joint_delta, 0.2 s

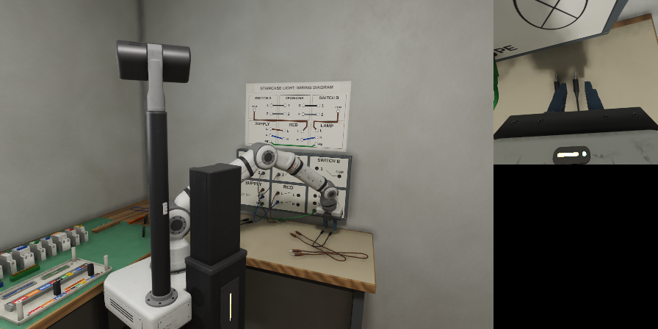R joints 117 53 69 22 39 -49, -234 -697 44, 5 -42 -91, -99 -13 1, 31. Torso joints 480. Base. Camera -730 605 556, 61 -78 -16, -79 -62 2

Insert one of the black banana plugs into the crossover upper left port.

R499511496500498500500 B500500500
